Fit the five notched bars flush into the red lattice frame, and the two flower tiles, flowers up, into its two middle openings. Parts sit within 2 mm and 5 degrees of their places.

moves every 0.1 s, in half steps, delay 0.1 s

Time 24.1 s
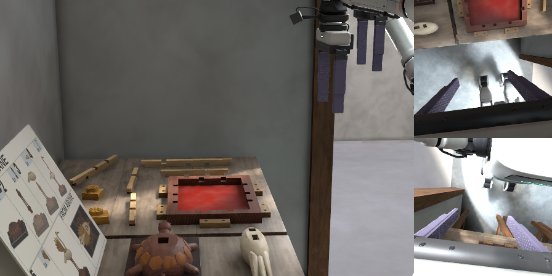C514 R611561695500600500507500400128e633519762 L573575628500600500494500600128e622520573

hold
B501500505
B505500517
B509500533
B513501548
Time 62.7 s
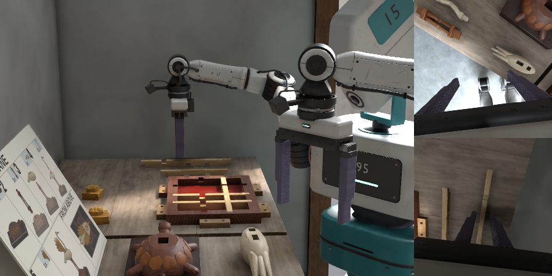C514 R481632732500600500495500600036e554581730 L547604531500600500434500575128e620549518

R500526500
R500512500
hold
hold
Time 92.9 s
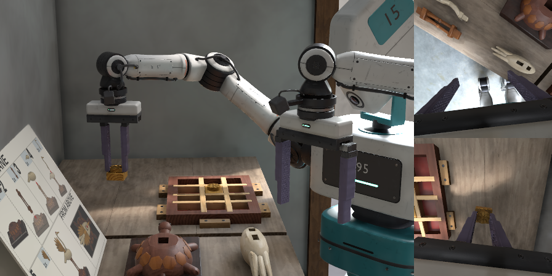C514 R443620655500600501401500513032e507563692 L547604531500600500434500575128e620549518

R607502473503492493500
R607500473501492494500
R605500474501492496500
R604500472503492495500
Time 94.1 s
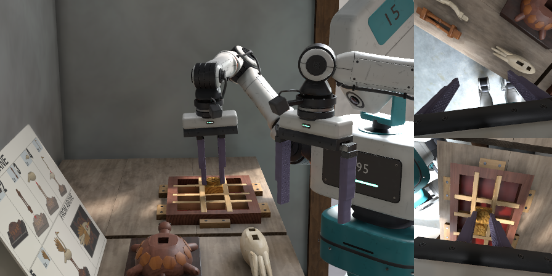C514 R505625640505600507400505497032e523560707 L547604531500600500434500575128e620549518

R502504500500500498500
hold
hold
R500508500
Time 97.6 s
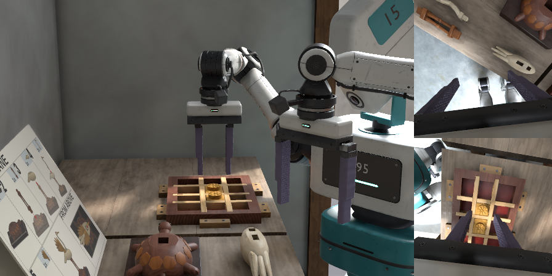C514 R505616639500600500400500497056e526561710 L547604531500600500434500575128e620549518

R500442500
R500464500
R500482500
R500492500
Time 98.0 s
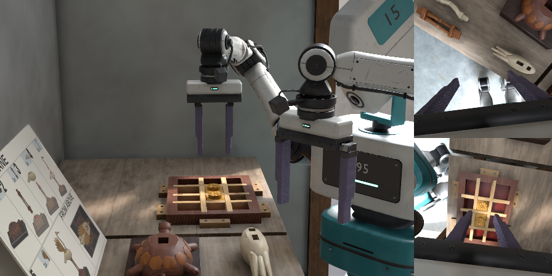C514 R505605639500600500400500497056e529556707 L547604531500600500434500575128e620549518

hold
hold
hold
hold
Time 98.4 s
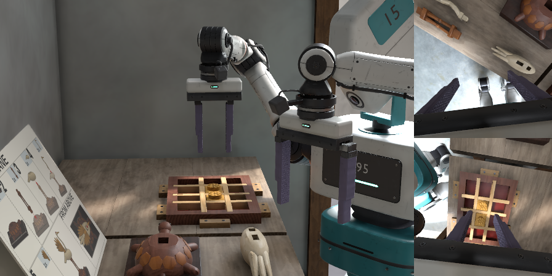C514 R505604639500600500400500497056e530556707 L547604531500600500434500575128e620549518

hold
hold
hold
hold
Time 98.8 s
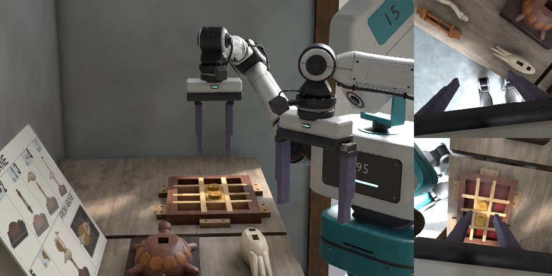C514 R505604639500600501400500497056e530556707 L547604531500600500434500575128e620549518

done
